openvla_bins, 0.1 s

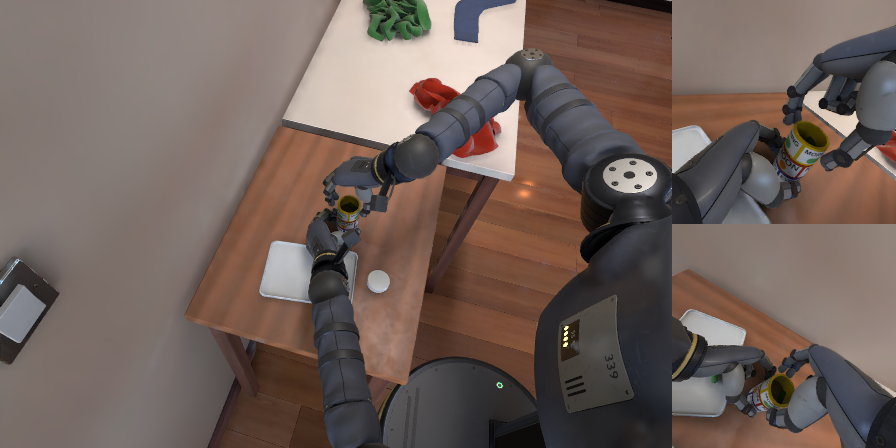R 26 -40 900, -5 54 84, -88 -42 22, 54, tips 15 12 125, 24 81 126, 6 81 126, -10 41 59, -22 40 54. L 19 0 959, 54 -24 81, 75 58 -32, 39, tips 16 -16 124, 24 -70 125, 7 -71 125, -10 -43 55, -22 -42 51. Base. Camera 1628, 6 -54 -84

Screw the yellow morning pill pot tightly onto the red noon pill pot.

128 128 127 129 109 99 145 128 128 128 128 128 128 128 128 128 128 128 128 129 127 131 128 128 128 128 128 128 65 128 128 128 128 128 128 128 128 128 128 128 128 128 128 128 128 128 128
